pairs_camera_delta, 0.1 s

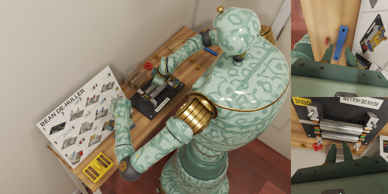R 49 -83 1473, -27 31 91, -35 85 -40, 20. L -107 156 1393, 0 55 84, -63 -65 43, 36. Base. Camera 1286, 0 -55 -83

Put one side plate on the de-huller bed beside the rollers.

R: position x=-15 y=-9 z=+6 rotation rx=-7.6 ry=+9.1 rz=+16.7 | L: position x=+0 y=+0 z=+0 | base forward=+0 left=+0 turn_left=+0.0
